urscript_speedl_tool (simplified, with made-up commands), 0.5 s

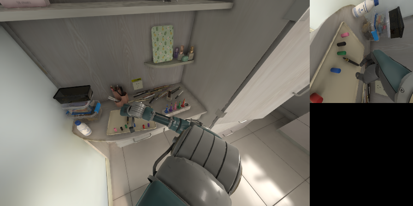R -172 585 429, 11 86 50, -98 2 18, 12, tips 15 28 125, 15 66 125, 6 43 74, -10 40 66, -22 39 60. Base. Head -53 47. Camera 657, 0 74 68, 100 0 0

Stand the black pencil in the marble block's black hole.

speedl(in_tool([0.016, 0.048, 0.038, -0.30, -0.05, -0.47]), a=5)
rq_move(224)
set_thumb([0.000, 0.000, 0.000])
set_index([0.000, 0.000, 0.000])
set_middle([0.000, 0.000, 0.000])
set_ring([0.000, 0.000, 0.000])
set_little([0.000, 0.000, 0.000])
set_base([0.000, 0.000, 0.000])
set_head([0.00, 0.00])
